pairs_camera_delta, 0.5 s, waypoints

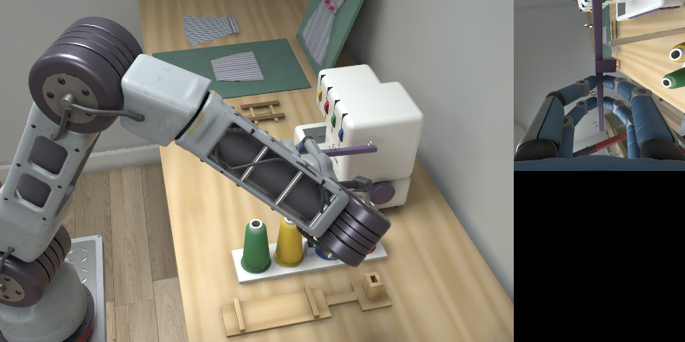R 52 -22 990, -29 -38 88, -3 92 39, 3, tips 18 -8 145, 18 10 146, -18 10 145, -18 -8 145. Camera 944, -1 -75 -66

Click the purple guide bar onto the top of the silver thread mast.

position x=+14 y=-24 z=+18 rotation rx=+16.9 ry=+6.2 rz=+0.4 grip=-3 thumb thumb_x=+0 thumb_y=+35 thumb_z=-26 index index_x=+0 index_y=-50 index_z=-45 middle middle_x=+0 middle_y=-48 middle_z=-43 ring ring_x=+0 ring_y=+48 ring_z=-44
